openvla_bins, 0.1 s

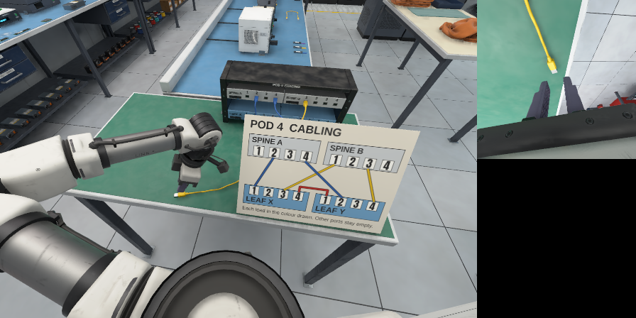R -171 75 615, -42 62 66, 13 76 -64, 24. Base. Head -10 50. Camera 595, 0 -64 -77

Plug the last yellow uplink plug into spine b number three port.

126 134 138 128 126 126 55 128 128 128 128 128
